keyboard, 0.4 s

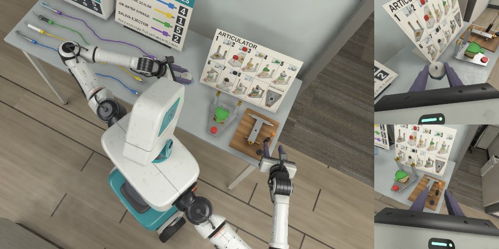R 419 1221 377, 16 64 75, 98 0 -21, 52. L 58 1270 733, 67 71 22, 31 0 -95, 50. Base. Camera 1426, 5 93 36, 100 -5 0

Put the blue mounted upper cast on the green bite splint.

L> d65 r31 s44 q8 x10
